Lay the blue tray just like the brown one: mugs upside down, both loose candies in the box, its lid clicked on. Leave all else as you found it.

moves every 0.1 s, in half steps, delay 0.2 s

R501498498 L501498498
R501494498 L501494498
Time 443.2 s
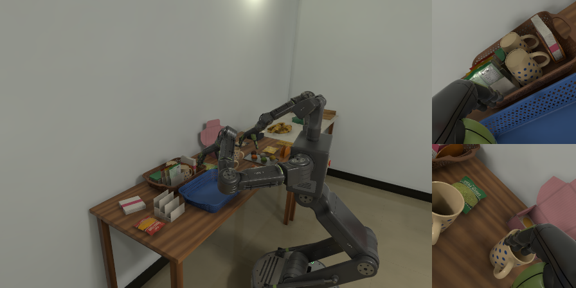C521 R557667677499600500410499543096t515488623i521606624m504606625r487607622l472604602e648591689 L496661591501600500590499456096t515512623i521394624m504394625r487393622l472396602e515641508

R501484498e500486500 L501484498e500488500
R503470499e500472500 L503472499e500474500
R501460498e500460500 L503460499e500460500
R501452498e501458498 L501452498e500456500
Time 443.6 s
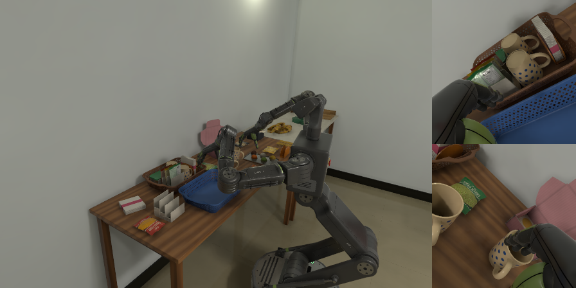C521 R557663677499600500410499543096t515488623i521606624m504606625r487607622l472604602e648588688 L496658591501600500590499457096t515512623i521394624m504394625r487393622l472396602e515638509

R501446498e503456497 L501446498e499456502
R503452499e503458499 L503452499e499458502
R503458499e500460500 L503458499e500460500
R501462498e497462501 L501462498e501462498
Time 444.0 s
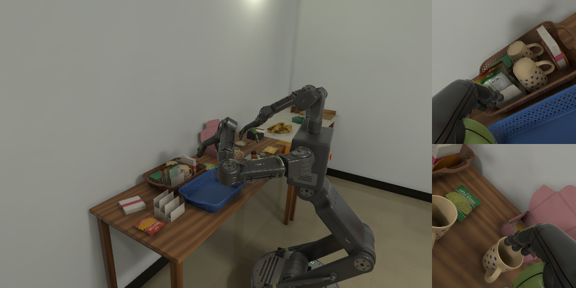C521 R557653677499600500410499543096t515488623i521606624m504606625r487607622l472604602e649579688 L496648591501600500590499457096t515512623i521394624m504394625r487393622l472396602e515628509

R501458498e497460501 L502460496e501462498
R501456498e499458502 L502456496e500458500
R503456497e500458500 L501456498e500458500
R503458497e498458499 L501458498e500460500
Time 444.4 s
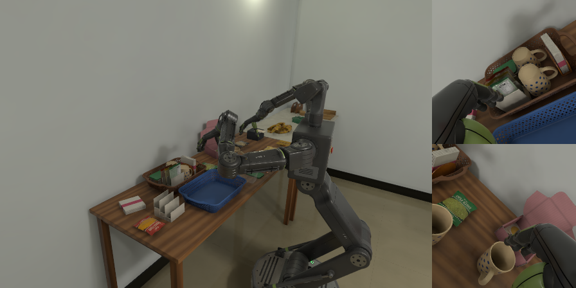C521 R557644678499600500410499543096t515488623i521606624m504606625r487607622l472604602e649570688 L496639591501600500590499457096t515512623i521394624m504394625r487393622l472396602e515620509

R503456499e498458499 L503456499e500460500
R501458498e497458501 L503456499e500458500
R501458498e497458501 L503458499e500458500
R501458498e497458501 L501458498e500460500
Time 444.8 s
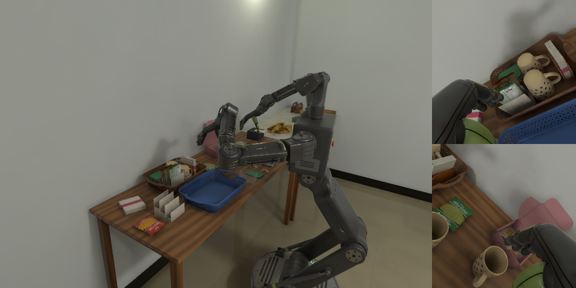C521 R557636677499600500410499543096t515488623i521606624m504606625r487607622l472604602e649561688 L496630591501600500590499457096t515512623i521394624m504394625r487393622l472396602e515611509

R503462499e497460501 L502464496e501462498
R503472497e495466502 L502472496e502468496
R502486496e495482502
hold
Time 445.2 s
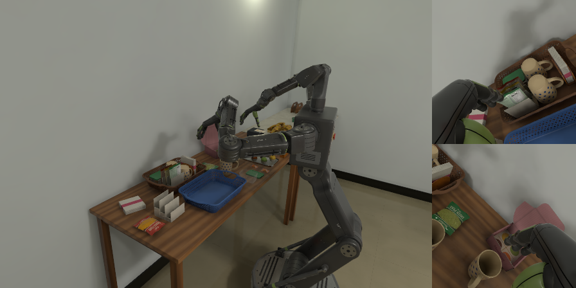C521 R557628678499600500410499543096t515488623i521606624m504606625r487607622l472604602e649553688 L496623591501600500590499456096t515512623i521394624m504394625r487393622l472396602e515602508

hold
L503494499
hold
hold
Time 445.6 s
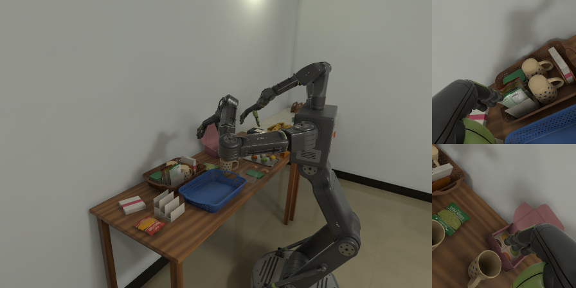C521 R557628677499600500410499543096t515488623i521606624m504606625r487607622l472604602e648552689 L496623591501600500590499457096t515512623i521394624m504394625r487393622l472396602e515602508

Li499500500m500504500
Li498500500m500524497r500516501l500505502
Li496500500m501551480r500544493l502529507
Li495500500m502556456r502563465l506558492
Lm502536456r503550448l507560464
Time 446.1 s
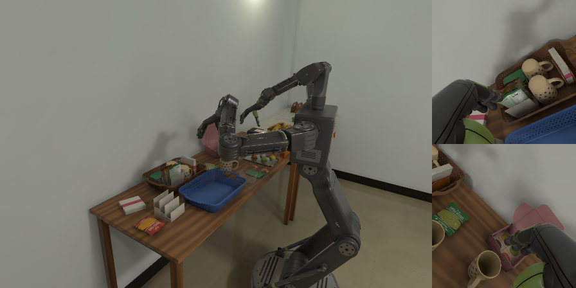C521 R557628677499600500410499543096t515488623i521606624m504606625r487607622l472604602e648552688 L496622591501600500590499457090t515512623i519394624m504419622r487411622l472404606e515602508

Lm501514471r502522455l505536455
Lr501504479l501509465
Lm500501495
Lr500500498l500500495
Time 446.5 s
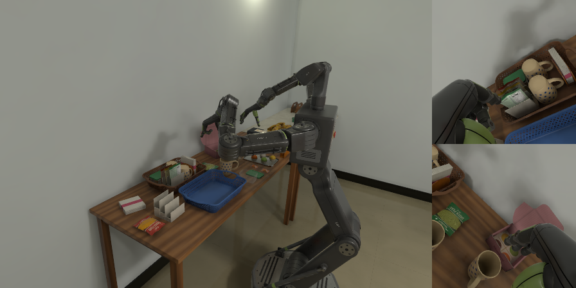C521 R557628677499600500410499543096t515488623i521606624m504606625r487607622l472604602e648552688 L496622591501600500590499457071t515512623i515396624m506456579r490460572l479462569e515602508

Lr500500496l501500497 B496496494
B489487481
B480476466
Lr500500499 B471467452
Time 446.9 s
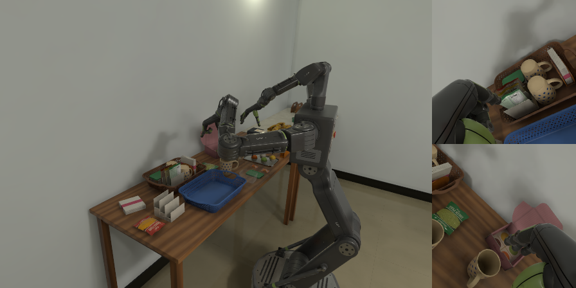C521 R560628679500600500411500545096t515488623i521606624m504606625r487607622l472604602e654552689 L497623594502600500589499455071t515512623i515396624m506456575r490460567l479461560e516602512

B463460442
B459456436
B458455434
B459457435
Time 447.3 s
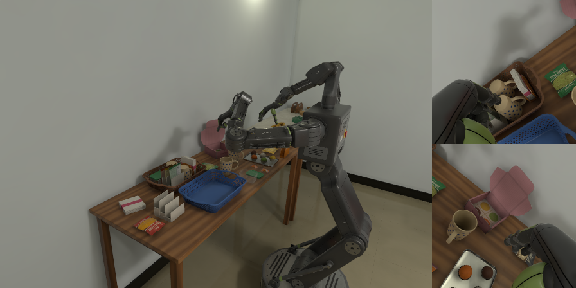C521 R602628697499600500420499559096t515488623i521606624m504606625r487607622l472604602e695553690 L526622624501600499580499440071t515512623i515396624m506456575r490460567l479461559e529602538

B463461441
B470467450
B478475463
B486485477
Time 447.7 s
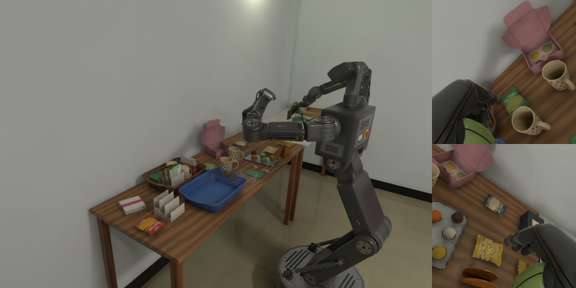C521 R648628706499600500431499573096t515488623i521606624m504606625r487607622l472604602e736552684 L560622648500600499569499427071t515512623i515396624m506456575r490460567l479461559e547602563

hold
hold
hold
hold
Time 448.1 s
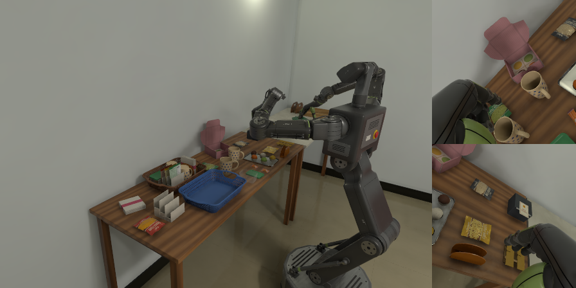C521 R658628707499600500435499576096t515488623i521606624m504606625r487607622l472604602e745552681 L568622652500600499566499424071t515512623i515396624m506456575r490460567l479461559e552602568

hold
hold
hold
hold
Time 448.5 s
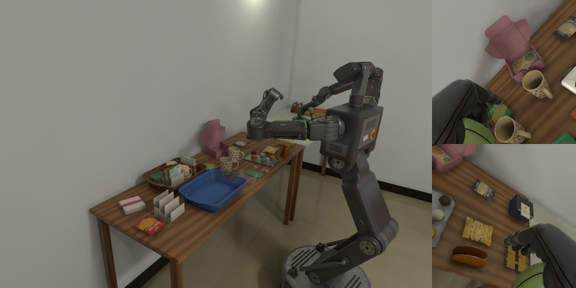C521 R657628707499600500434499575096t515488623i521606624m504606625r487607622l472604602e745552681 L567622652501600499565499424071t515512623i515396624m506456575r490460567l479461559e551602569

hold
hold
L507524503500510500500t500492501i500508501
L518550510500522500500t500488501i500512501
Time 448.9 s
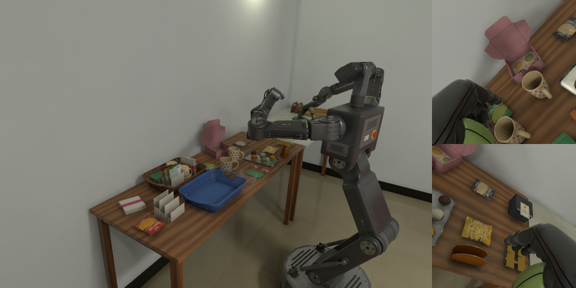C521 R657628707499600500434499575096t515488623i521606624m504606625r487607622l472604602e745552681 L567622652501600499566499425071t515512623i515396624m506456575r490460567l479461559e552602569

L522562514500540500500t500486501i500512500
L522562514502554501500t500489498
L521562513502560501500t500489491i500507489
L517560511500560500500t500487483i500511482
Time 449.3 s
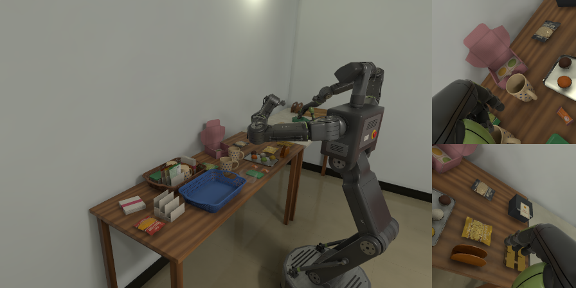C521 R657628707499600500434499575096t515488623i521606624m504606625r487607622l472604602e745552681 L570633655501600499548499412051t515499624i515410626m506456575r490460567l479461559e552607567

L519558512500560500500i501511484
L520558515503562499500t501490490i501509491
L520560515503562499500t500498499i500501500m500500499r500500499
L521560513500562500500t500498499i500502500
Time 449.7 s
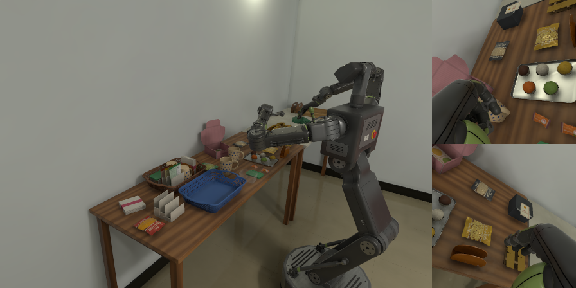C521 R657628707499600500434499575096t515488623i521606624m504606625r487607622l472604602e745552681 L574646658500600499505499400031t516485609i516422609m506456575r490460567l479461559e552614563

L521560513500562500500t500499499i500502499
L519560512502562501500t500495497i501506497m500500498r500500498l500500499
L519558512502560501500t500497499i500502499m500500501r500500501l500500501
L517556511502560501500i500502499m500501500r500499500l500499500
